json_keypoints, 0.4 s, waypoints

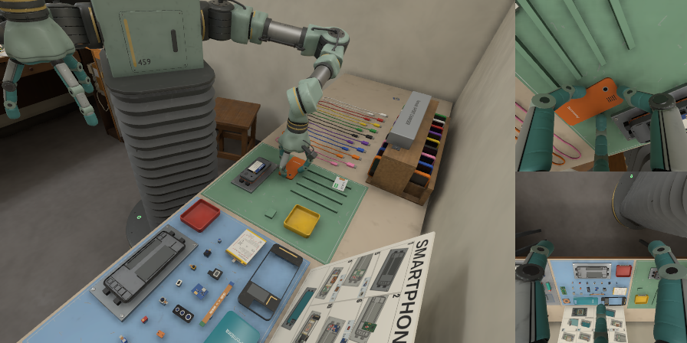R 390 -228 314, 0 0 -100, 0 100 0, 142, tips 0 -82 147, 71 41 147, -71 41 147. L 431 299 19, 0 0 -100, 50 -87 0, 52, tips 0 34 146, 29 -17 146, -30 -17 146. Base. Camera 981 -130 584, -66 38 -65, 45 89 6
{"right": {"points": [389.9, -228.5, 434.1, 389.7, -309.5, 314.1, 389.7, -147.4, 314.1], "thumb": [0.0, -81.8, 146.7], "index": [70.7, 40.8, 146.7], "middle": [-70.7, 40.8, 146.7]}, "left": {"points": [431.4, 299.0, 139.1, 448.8, 267.9, 18.9, 412.8, 330.7, 19.3], "thumb": [0.0, 34.4, 146.2], "index": [29.5, -16.8, 146.0], "middle": [-29.7, -17.0, 146.2]}, "base": [0.0, 0.0, 0.000]}

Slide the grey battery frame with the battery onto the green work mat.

{"right": {"points": [390.2, -228.5, 434.0, 390.0, -309.4, 313.9, 390.1, -147.3, 314.0]}, "left": {"points": [431.5, 298.7, 142.9, 451.5, 263.2, 22.7, 410.5, 334.8, 23.1], "thumb": [0.0, 38.2, 147.0], "index": [34.4, -19.8, 147.1], "middle": [-33.4, -19.4, 146.7]}}
